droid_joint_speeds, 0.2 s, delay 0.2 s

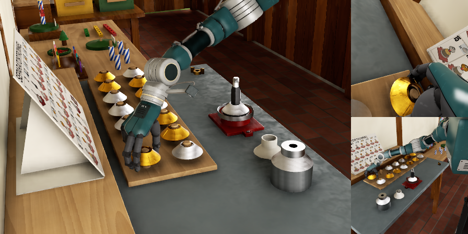R joints 44 40 -48 47 70 -35 -17, 666 -369 38, 3 -1 -100, 99 17 2, 72, tips 15 4 124, 24 91 125, 6 90 125, -10 40 64, -22 39 58. Torso joints 824. Base. Camera 1335 397 615, -65 -63 -42, -68 73 -4

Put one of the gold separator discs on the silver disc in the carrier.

[-0.11, 0.59, -0.10, 1.04, -0.26, -0.20, 0.92, 0.28, 0.000, 0.000, 0.000, 0.000, 0.000, 0.000, 0.000, 0.000, 0.000, 0.000, 0.000, 0.000, 0.000, 0.000, 0.000, 0.004, 0.000, 0.000, 0.00]
